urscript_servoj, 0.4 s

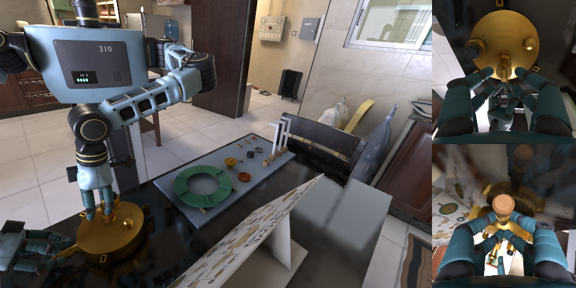R joints 45 42 -66 70 -63 62 -27, 495 -131 818, -5 78 -63, -88 -33 -34, 15, tips 18 -16 130, 19 14 130, -19 5 131, -19 -5 131. L joints 88 13 -102 86 -91 68 87, 467 -39 903, 4 -16 -99, 97 25 -1, 33, tips 19 25 131, 19 -24 131, -19 -25 131, -19 24 131. Torso joints 720. Base. Camera 892 78 1302, -78 37 -51, 40 92 5
servoj([0.7940, 0.7405, -1.1486, 1.2297, -1.0955, 1.0868, -0.4723]) # right
rq_move(222) # right
set_thumb([0.018, -0.016, 0.130]) # right
set_index([0.019, 0.014, 0.130]) # right
set_middle([-0.019, 0.005, 0.131]) # right
set_ring([-0.019, -0.005, 0.131]) # right
servoj([1.5303, 0.2326, -1.7863, 1.5013, -1.5848, 1.1791, 1.5258]) # left
rq_move(180) # left
set_thumb([0.019, 0.025, 0.131]) # left
set_index([0.019, -0.024, 0.131]) # left
set_middle([-0.019, -0.025, 0.131]) # left
set_ring([-0.019, 0.024, 0.131]) # left
set_torso([0.720])
set_base([0.000, 0.000, 0.0000])

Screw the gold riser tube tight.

servoj([0.7925, 0.7368, -1.1495, 1.2232, -1.0960, 1.0870, -0.4772]) # right
rq_move(255) # right
set_thumb([0.018, -0.004, 0.125]) # right
set_index([0.020, -0.007, 0.120]) # right
set_middle([-0.019, -0.017, 0.119]) # right
set_ring([-0.019, 0.017, 0.119]) # right
servoj([1.5638, 0.2075, -1.8320, 1.5347, -1.7150, 1.2088, 2.5994]) # left
set_middle([-0.019, -0.024, 0.131]) # left
set_torso([0.722])
set_base([0.000, 0.000, -0.0002])
